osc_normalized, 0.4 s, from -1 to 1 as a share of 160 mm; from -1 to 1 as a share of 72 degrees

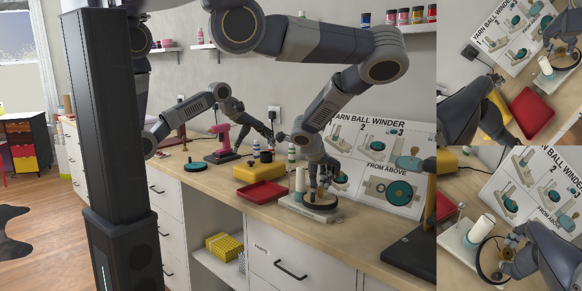R 475 -158 91, 0 1 -100, 100 2 0, 34, tips 15 22 124, 23 71 126, 7 71 125, -10 40 66, -21 40 59. L 434 75 186, 0 0 -100, -94 35 0, 96, tips 15 26 115, 21 -120 115, 4 -121 116, -13 -121 113, -28 -116 93. Base. Camera -427 -718 522, 64 73 -26, 74 -67 -6

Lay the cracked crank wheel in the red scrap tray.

[0.002, -0.010, -0.003, 0.002, 0.002, -0.649, 0.30, 0.000, 0.000, 0.000, 0.000, 0.000, 0.000, 0.000, 0.000, 0.000, 0.000, 0.000, 0.000, 0.000, 0.000, 0.000, 0.000, 0.001, 0.000, 0.000, 0.000, 0.000, -1.00, 0.000, 0.000, 0.000, 0.000, 0.000, 0.000, 0.000, 0.000, 0.000, 0.000, 0.000, 0.000, 0.000, 0.000, 0.000, 0.000, 0.000, 0.000]
